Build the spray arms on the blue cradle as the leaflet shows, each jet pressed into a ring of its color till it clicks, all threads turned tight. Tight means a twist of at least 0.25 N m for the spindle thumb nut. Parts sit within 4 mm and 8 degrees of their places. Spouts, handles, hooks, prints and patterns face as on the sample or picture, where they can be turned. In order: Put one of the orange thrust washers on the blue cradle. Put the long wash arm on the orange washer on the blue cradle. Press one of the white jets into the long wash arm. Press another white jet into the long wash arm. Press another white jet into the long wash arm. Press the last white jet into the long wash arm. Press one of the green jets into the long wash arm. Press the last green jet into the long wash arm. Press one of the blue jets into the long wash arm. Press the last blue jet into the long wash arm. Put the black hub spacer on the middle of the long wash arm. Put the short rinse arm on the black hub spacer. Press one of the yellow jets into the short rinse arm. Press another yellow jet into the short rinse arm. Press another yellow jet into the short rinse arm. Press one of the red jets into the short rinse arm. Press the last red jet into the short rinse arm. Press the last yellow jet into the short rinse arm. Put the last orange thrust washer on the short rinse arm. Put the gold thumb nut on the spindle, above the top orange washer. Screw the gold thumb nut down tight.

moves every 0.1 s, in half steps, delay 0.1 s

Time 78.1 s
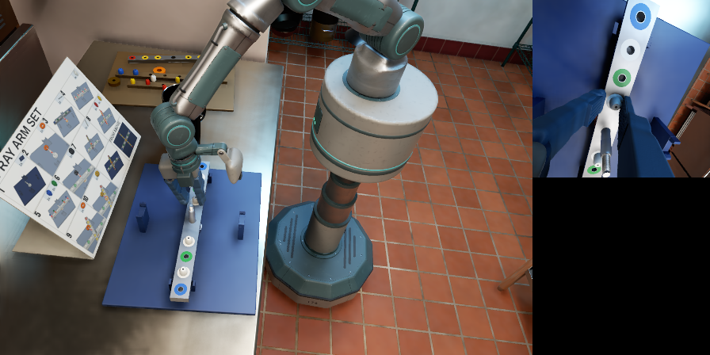C550 R475707402518598499598482497026e522579442

R504470502
R503444504
R501420503500498500500
R496404507
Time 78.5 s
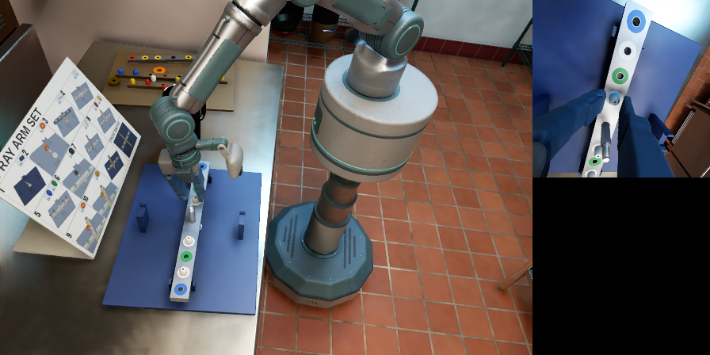C550 R476702402518598499598482497026e524575443

R494396513500496500500
R488394519502496501500
R482396527502496501500
R474404538
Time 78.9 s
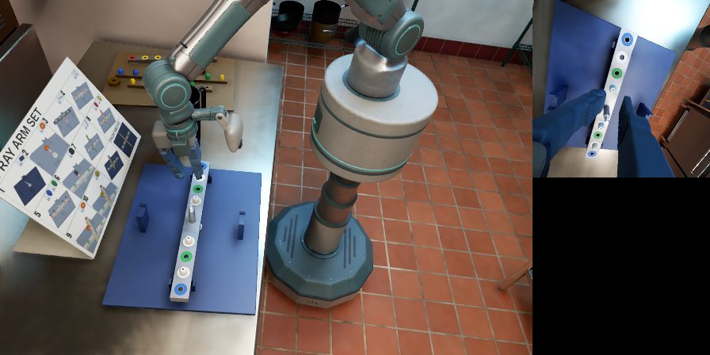C550 R474681404518598499598482499026e529564448

R462414553501496498500
R452432565503496499500
R444454575502496501500
R439474581502496501500
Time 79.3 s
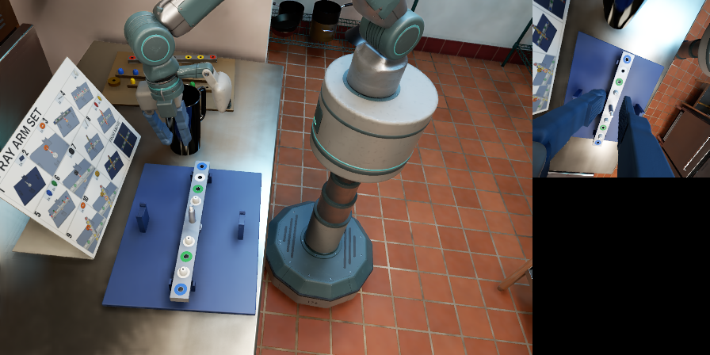C550 R467664413518598500598482502026e530559456

R437488585
R438498587502498501500
R442502589502496501500
R445506591
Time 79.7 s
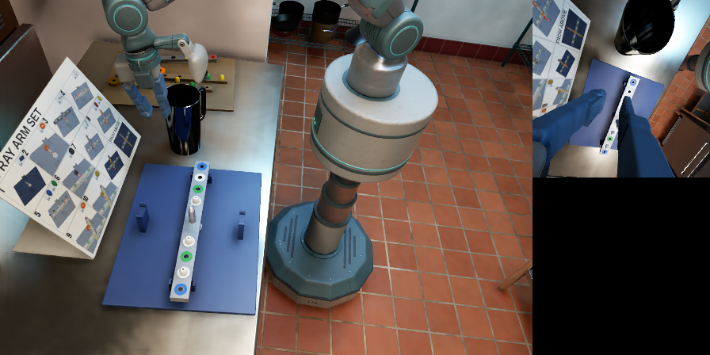C550 R452660432518598501598482504026e524562464

R449510593
R452516595
R456520596502502501500
R462524597502504501500
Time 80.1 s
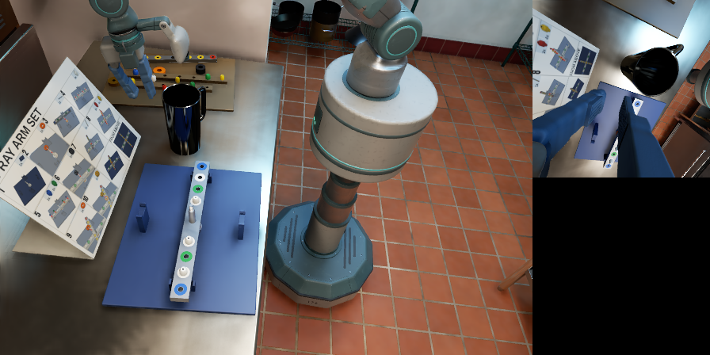C550 R440663451518598502598482505026e516567472

R467526597504504502500
R472528600503504504500
R476526600
R481524605502502501500
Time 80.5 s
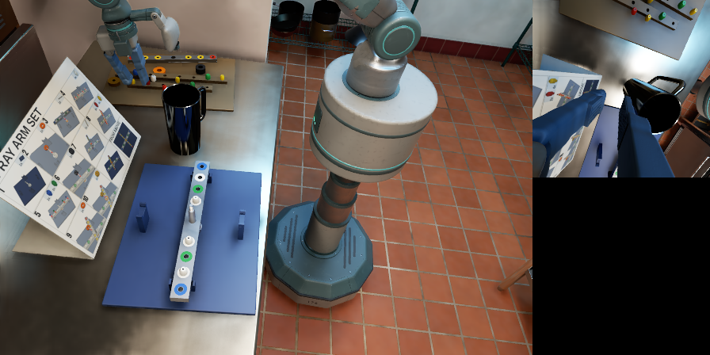C550 R433668469517598503598482503026e510573481

R484522604
R487520606
R491516607
R493514606
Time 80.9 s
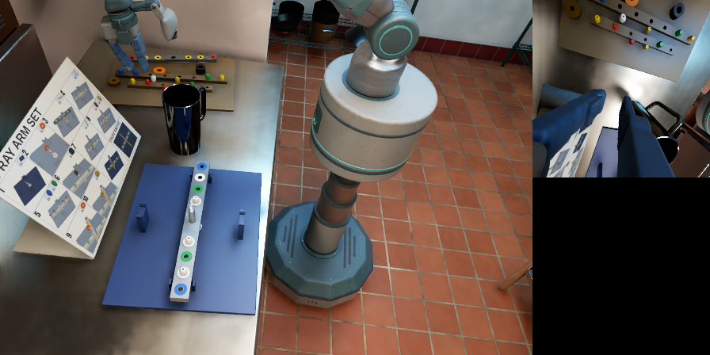C550 R428674493517598503598483501026e507578492

R495514607
R496518606504498502500
R497526604
R499538596
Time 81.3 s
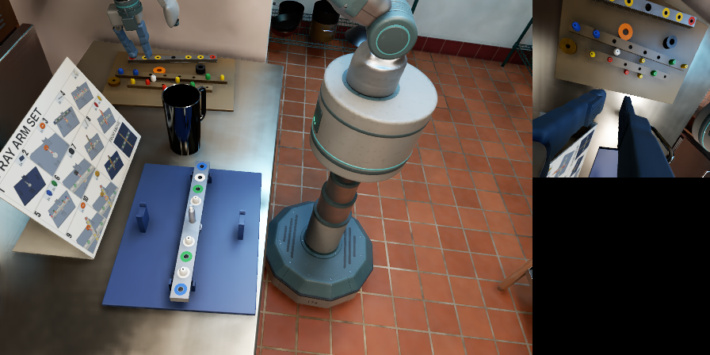C550 R426678516517598504599483502026e505583503

R501556588
R500570572504498502500
R499578551
R501576530
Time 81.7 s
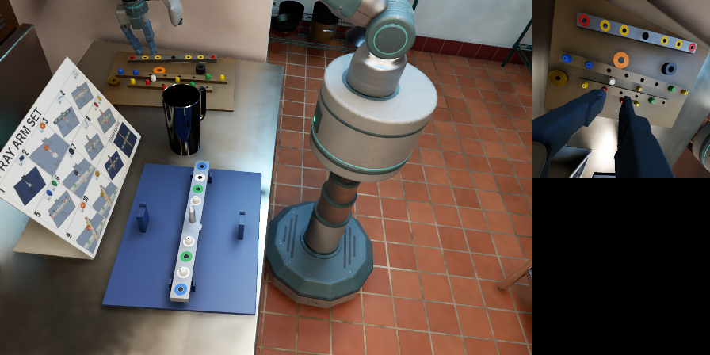C550 R425689535517599505599483502026e502592512

R502568514
R503552504
R503534499
R503518499
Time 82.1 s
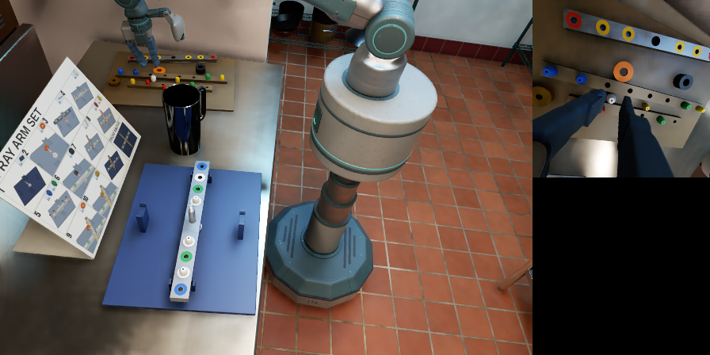C550 R425704539516598505599483503026e499602515

R503506499
hold
hold
hold
hold
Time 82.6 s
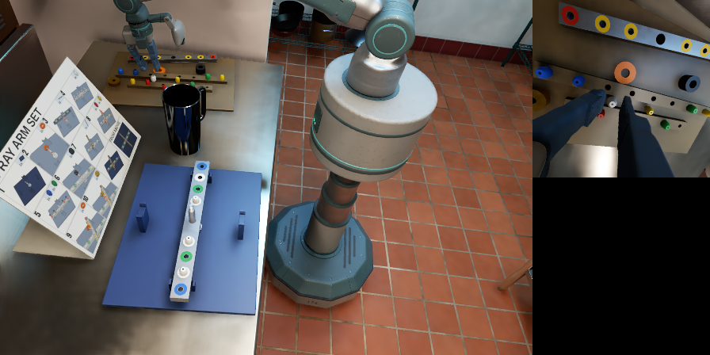C550 R425707539516599506599484502026e499604515

R502496496
R503496495
hold
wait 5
R505512498
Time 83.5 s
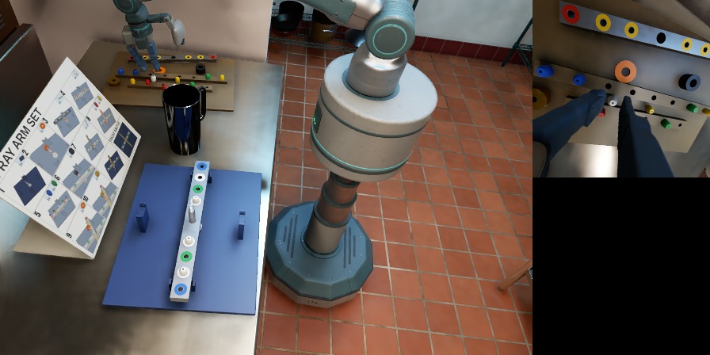C550 R425707539516599506599484502026e499603515

R508524497
R508532497
R504528497
R501522498
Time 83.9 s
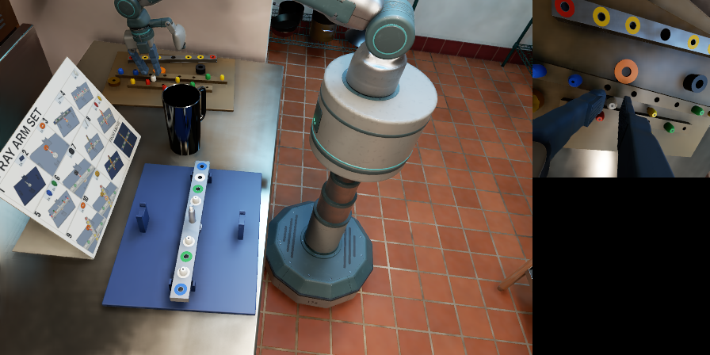C550 R425711539516599506599484502026e499606515

R498514499499498502500
hold
hold
hold
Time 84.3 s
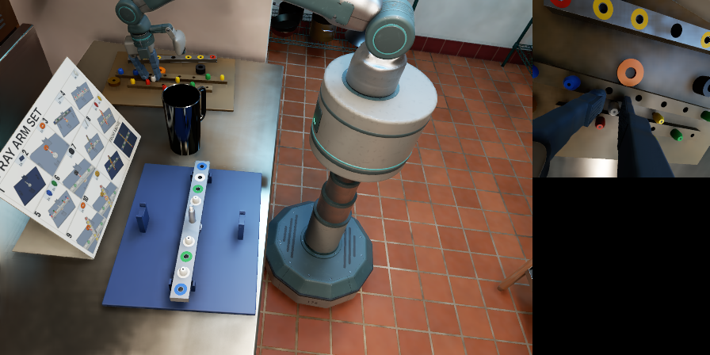C550 R425716539516599505599484503026e498609515

R503498499502500501487
hold
R504496497500500500500
hold
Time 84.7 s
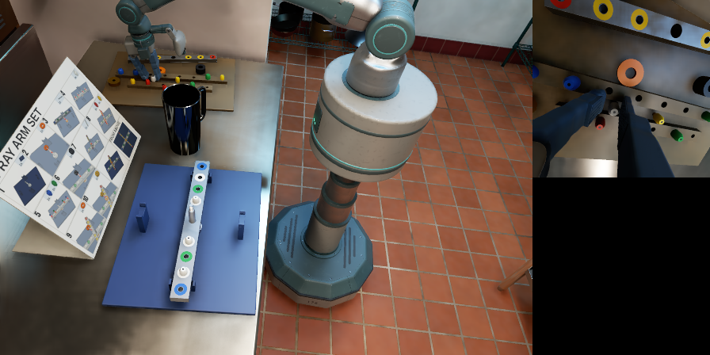C550 R425716539515599506599485503026e498608515

hold
hold
R503498499
hold
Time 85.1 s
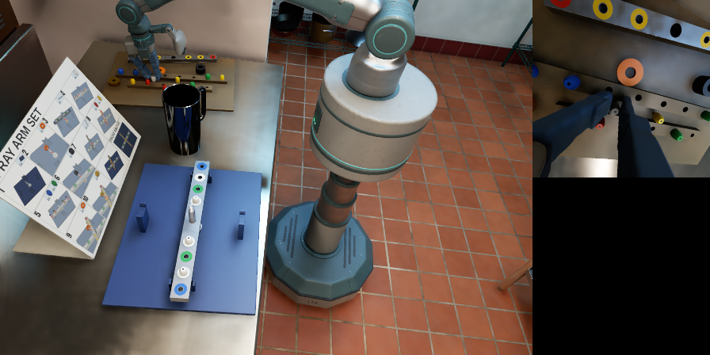C550 R425715538515599506599484503016e498608515

hold
R503498499500500500495
hold
hold
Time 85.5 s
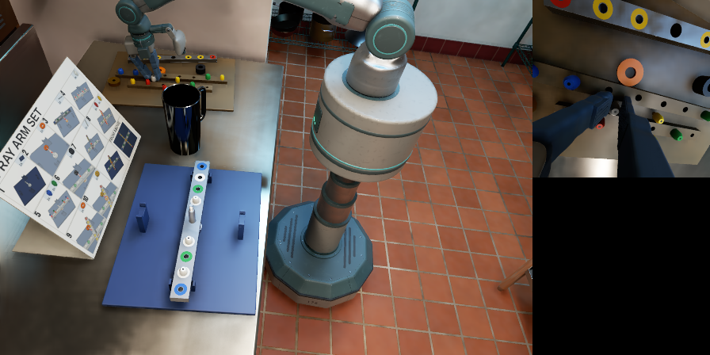C550 R425715538516599506599484503015e498608515

R503478499
R504454497
R504424493
R508406484500502500500
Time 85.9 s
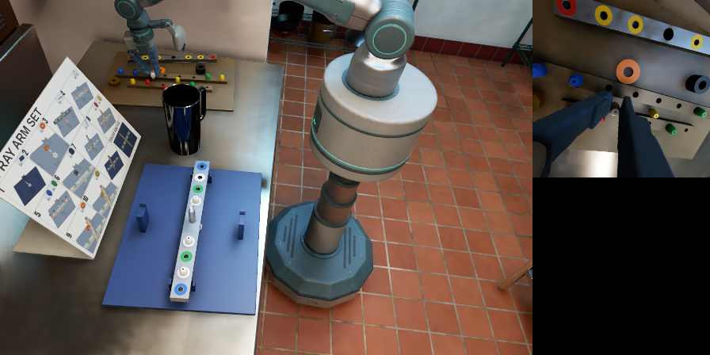C550 R425710538515599506599484503015e499605515

R512400463501504498500
R516410441
R522436417499502497500
R525460401499502497500
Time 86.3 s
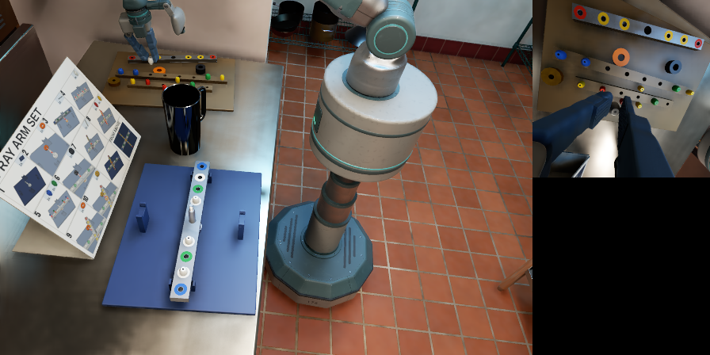C550 R427691529516599506599484502015e502590510

R527482393
R524496389499502497500
R518502388
R511500389499502497500
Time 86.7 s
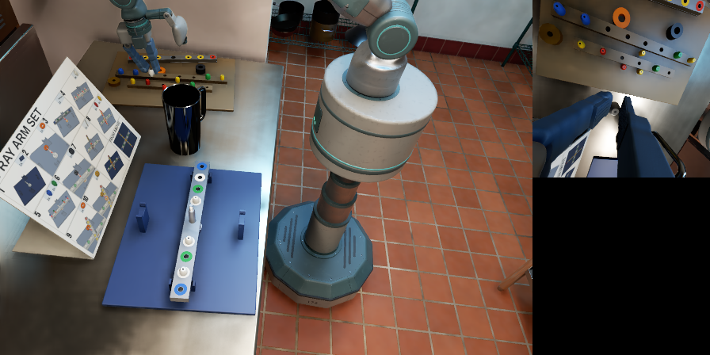C550 R432688507517598506599483500015e505581499

R504498390
R495496390
R488492391
R483490391
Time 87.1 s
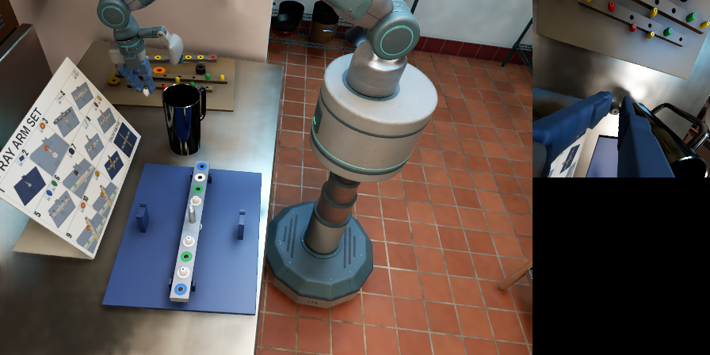C550 R432688486518598506598482499015e505581487

R485490392498500499500
R496492393
R517494395498500499500
R541496400
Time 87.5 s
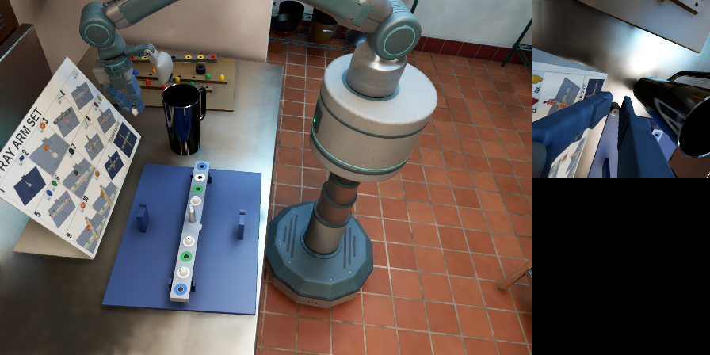C550 R429687462519598506598481499015e504587475

R565498412500500500500
R581502424
R592504437499502497500
R599506447
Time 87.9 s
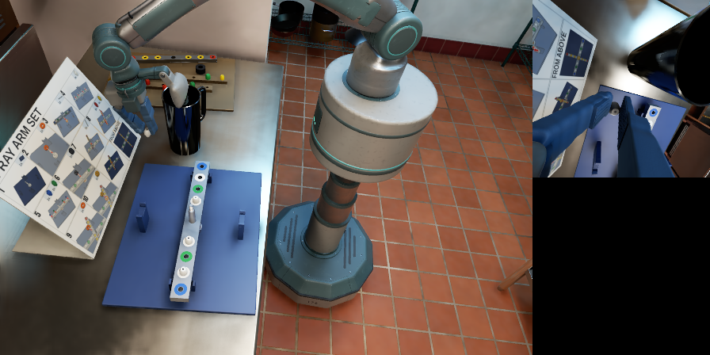C550 R441687443519598506598481499015e510580465

R600510452
R601514455499502497500
R597522455
R588530459
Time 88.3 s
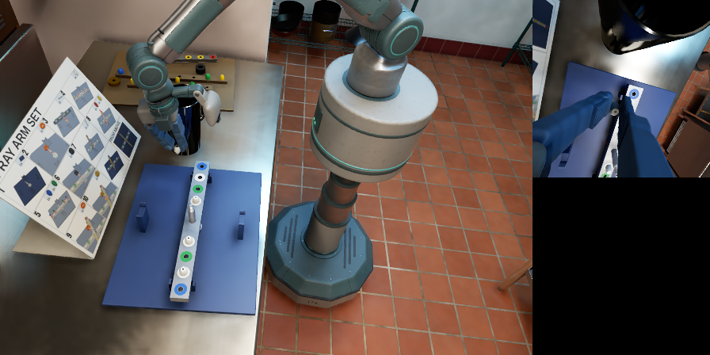C550 R464690430520598506598480498015e519570459

R566540471499502497500
R542544483
R521538495
R507526499
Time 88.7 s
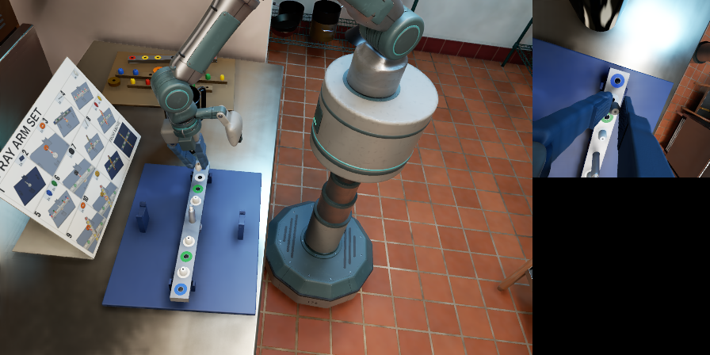C550 R476700425522597505598478497015e522569453

R504512502
hold
hold
hold
hold
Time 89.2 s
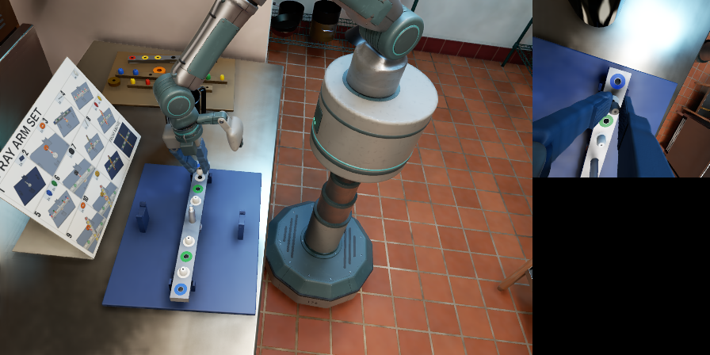C550 R476702425522597505598478497015e521571452

R501498503
R500498504
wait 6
R504502500
R504508497498500499500
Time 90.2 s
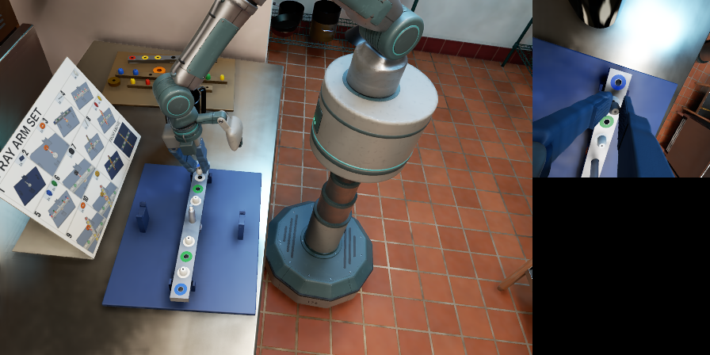C550 R476702425522597505598478497015e521571453

R504510497
R503508499498500499490
R504506502
R504506502
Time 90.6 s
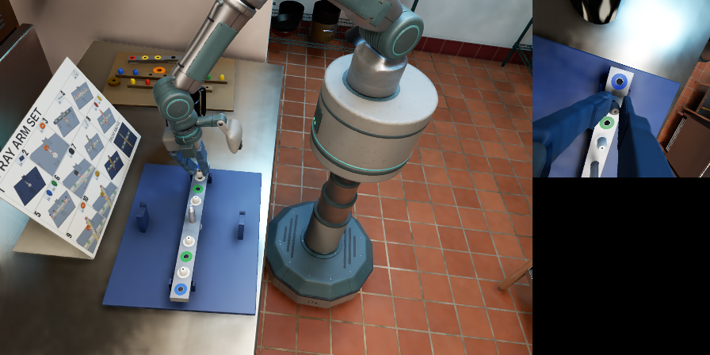C550 R476704424522597504597478497015e520573452

hold
hold
hold
hold
hold
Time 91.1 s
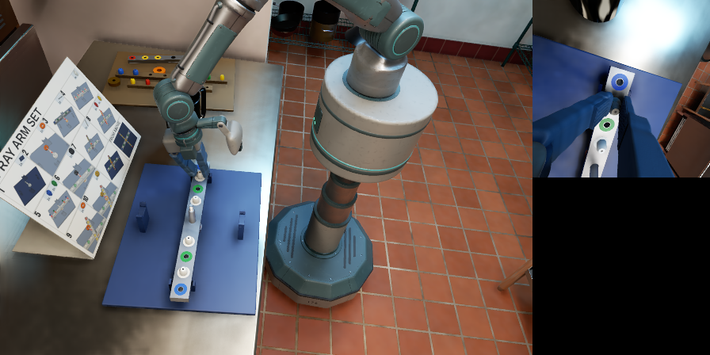C550 R476706424523597504597478497015e520573452

R504504502
R504510502
R504514502
R504516502
R504522502
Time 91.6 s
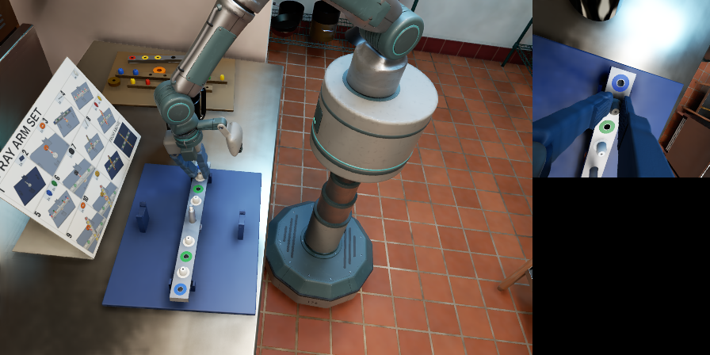C550 R476707424522597504597478497015e519574452

R505526503
R505528503
R505526503
R504514502
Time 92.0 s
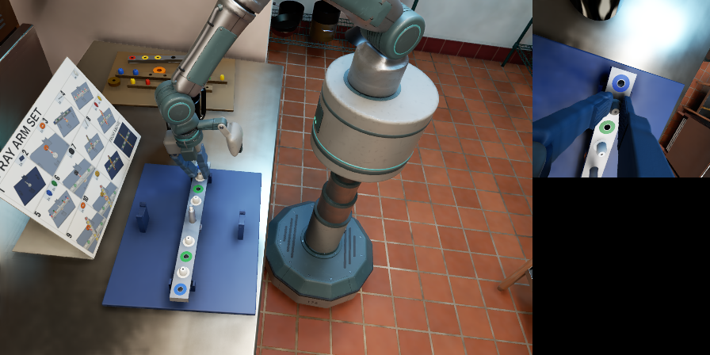C550 R476707424522597503597478497015e519575452

R502502501
R502496501
R504492502
hold
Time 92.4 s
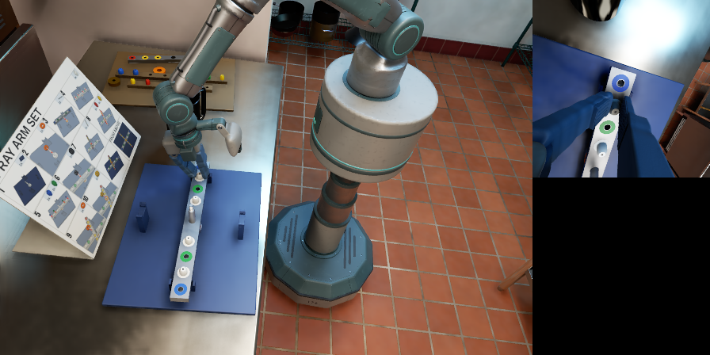C550 R476707424523597504597477497015e519575452

hold
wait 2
R502496501
R502498501500500500510
hold
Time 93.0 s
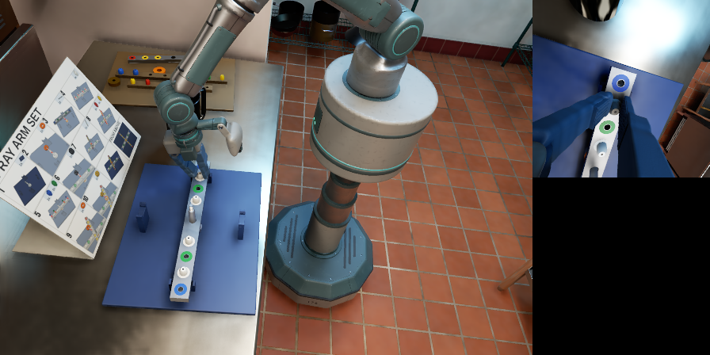C550 R476707424523597504597477497015e519574452

R502498501
hold
hold
hold
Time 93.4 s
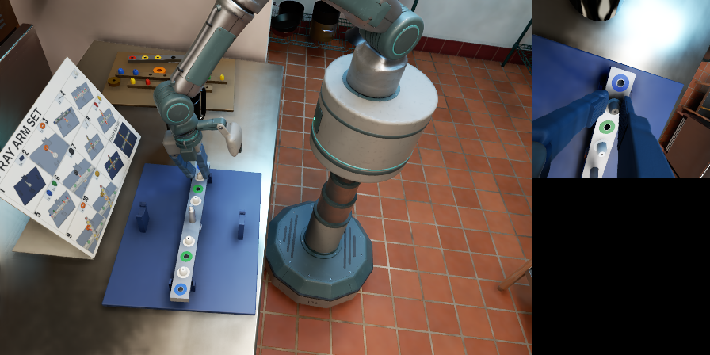C550 R476707424523597504597477497021e519574452

R503494504
R503478504
R504456502
R502430501
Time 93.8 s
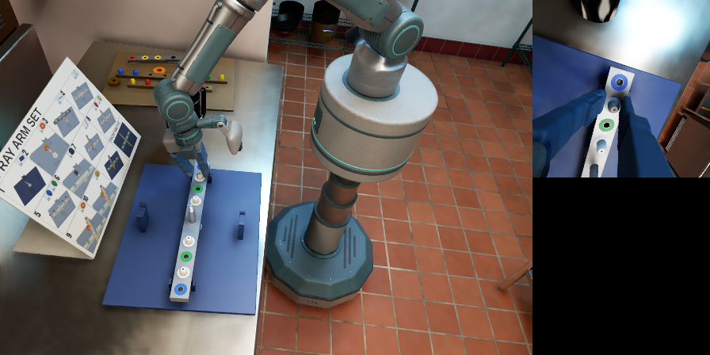C550 R476705424523597504597477497025e520573452

R503410504
R502394510
R502390514499502502500
R501390521
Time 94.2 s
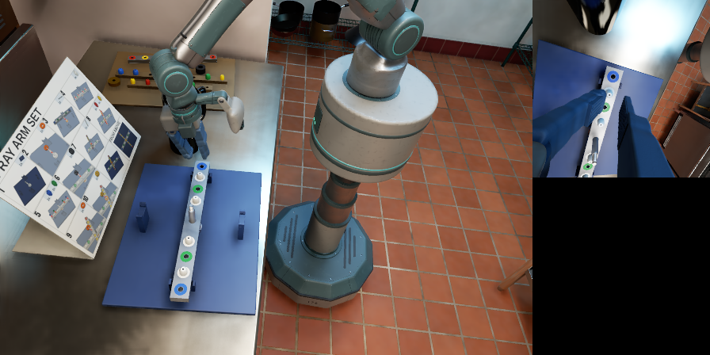C550 R476685425522597504597478497025e526563456

R501392530500504500500
R500400545500504500500
R501412561499504502500
R501440583
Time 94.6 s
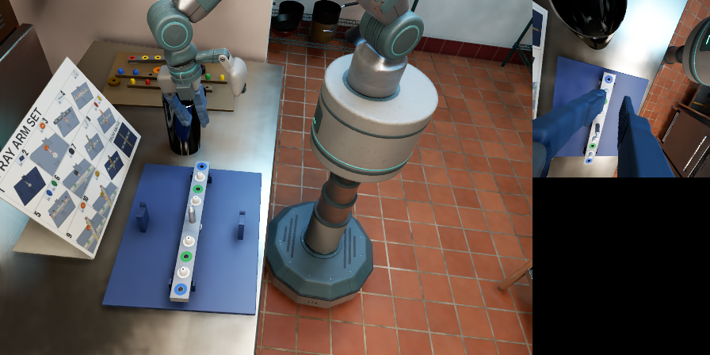C550 R476664432521598502598479494025e535552463

R499468600500502500500
R497494608500502500500
R498508611
R501512610501502503500
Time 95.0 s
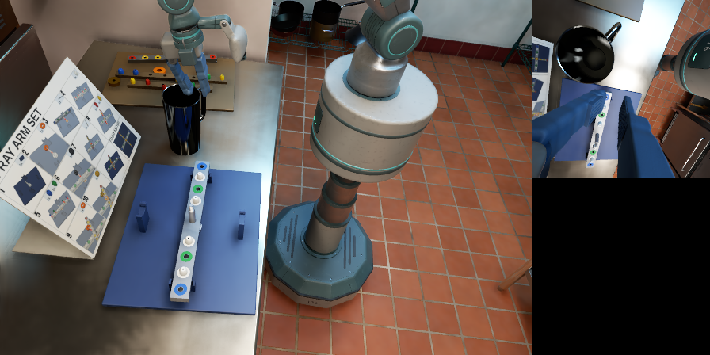C550 R475659453520598501598480493025e539545474

R501512610
R499512609501502503500
R498514611500502500500
R498514611500502500500
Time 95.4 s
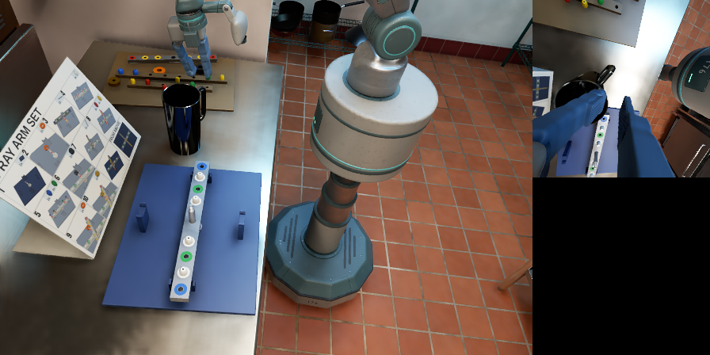C550 R474662476519598500598481492025e539543484

R498514611502502501500
R499512609501502503500
R499512609501502503500
R498512611501502503500
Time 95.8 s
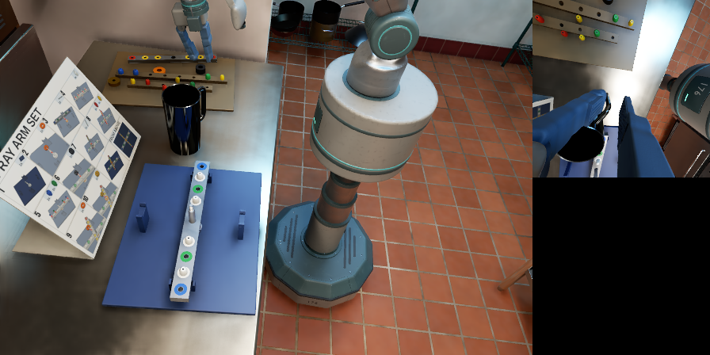C550 R473665499518598499598482490025e537544494

R498514611502502501500
R497516608502502501500
R498520606501502503500
R498536597501502503500
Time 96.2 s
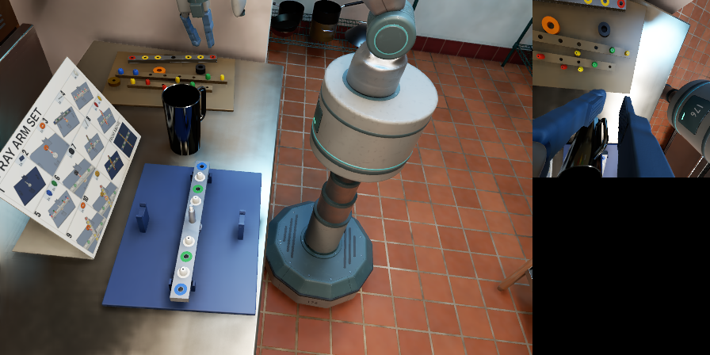C550 R472669523518598499598482489025e535547505

R499554587501504503500
R499576569
R499590551501502503500
R499596533501502503500
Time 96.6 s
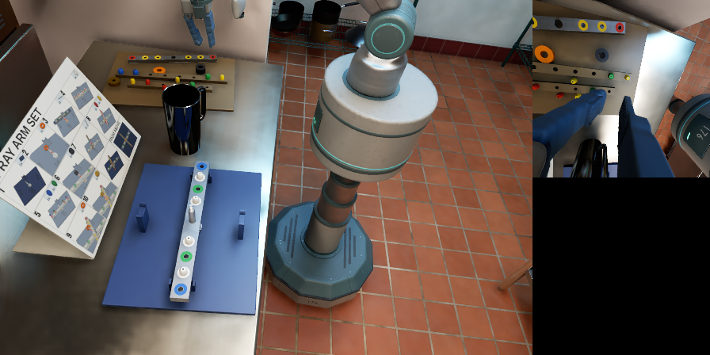C550 R471680539516599498598483487025e529554516

R502594519
R503582508
R502566501
R501546498
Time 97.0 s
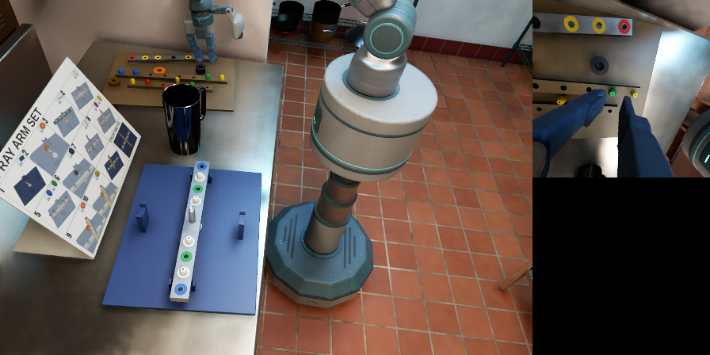C550 R471699544516599497598484486025e521565522

R501528498
R501512498
hold
hold
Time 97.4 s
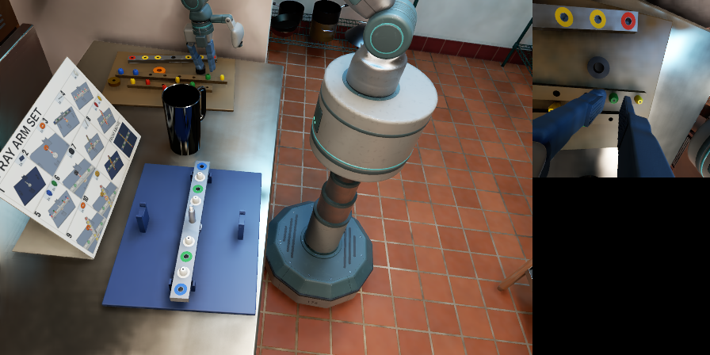C550 R471707544516599498598484486025e518570523

hold
hold
hold
R503498495
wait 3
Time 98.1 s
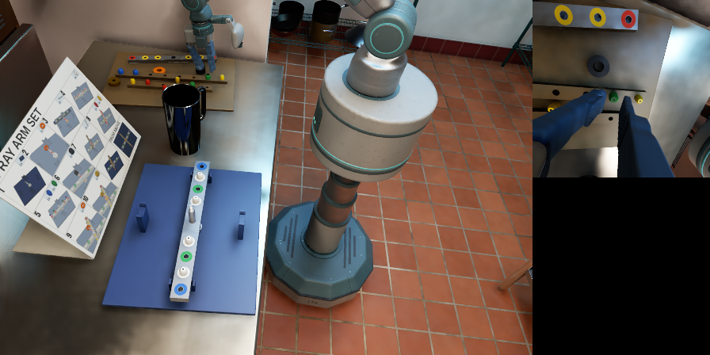C550 R471707544515599498598484486025e518570523

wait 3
R503510495500502500500
R505524494
R503530495
R502526496
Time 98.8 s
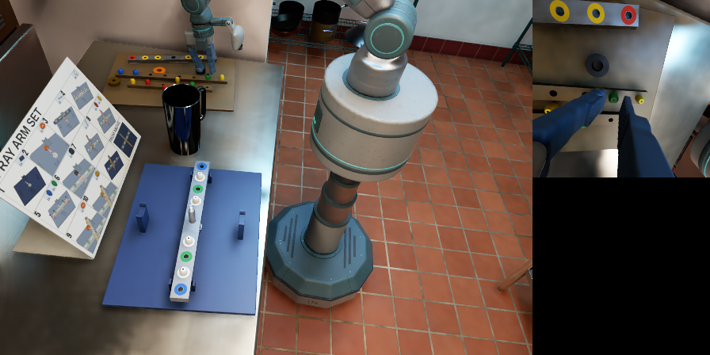C550 R471710543516599498598484485025e516571523

R499522497
R498516499
hold
hold
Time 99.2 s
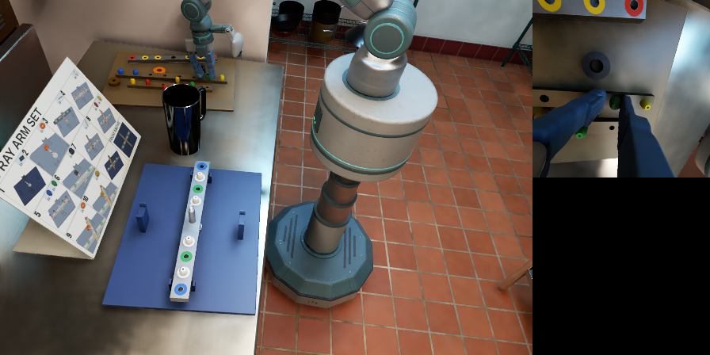C550 R471715543516599498598484485025e514575524

R503498499500500500487
hold
hold
hold
